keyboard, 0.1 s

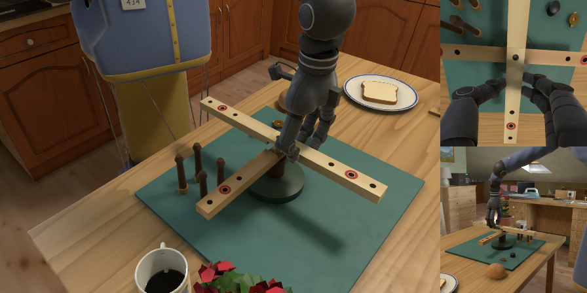R 148 431 493, 0 100 4, 69 -3 72, 26, tips 0 -24 175, 15 24 177, -15 24 177. Camera 577, -1 65 76, 100 2 0

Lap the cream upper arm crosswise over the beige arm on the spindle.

> f1 x15
